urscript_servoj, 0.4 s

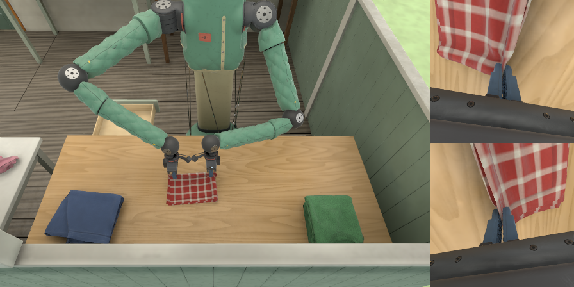R joints 88 44 -121 111 60 -56 -14, 711 -202 864, 22 1 -97, 97 5 23, 5. L joints 41 24 -63 106 35 -96 -23, 699 -14 862, 24 0 -97, -97 -5 -24, 4. Torso joints 814. Base. Camera 1388 1 2116, -57 0 -82, 0 100 1
servoj([1.5307, 0.7713, -2.1121, 1.9330, 1.0519, -0.9820, -0.2461]) # right
rq_move(244) # right
servoj([0.7183, 0.4129, -1.1075, 1.8437, 0.6036, -1.6802, -0.3931]) # left
rq_move(246) # left
set_torso([0.814])
set_base([0.000, 0.000, 0.0000])

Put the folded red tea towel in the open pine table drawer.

servoj([1.5943, 0.7944, -2.0874, 1.9741, 1.0729, -1.0289, -0.2443]) # right
rq_move(255) # right
servoj([0.7708, 0.4127, -1.0854, 1.8824, 0.6229, -1.7299, -0.4044]) # left
rq_move(255) # left
set_base([0.000, 0.000, 0.0002])
